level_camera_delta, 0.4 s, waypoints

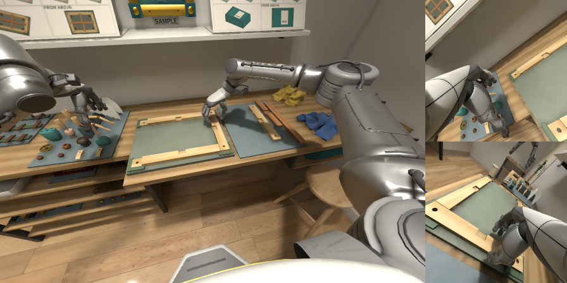R 15 429 571, 2 100 -2, -97 1 -22, 49, tips 13 18 134, 25 84 136, 6 83 135, -12 83 131. L -398 293 399, 0 100 0, 23 0 -97, 104, tips 9 10 133, 25 -112 135, 6 -113 135, -11 -113 131. Base. Head -13 46. Camera 493, 0 72 69, 100 0 0

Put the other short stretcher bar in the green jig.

R542490502500552500499t500500500i500501500m500500500r500500500 L500500500 B500500500
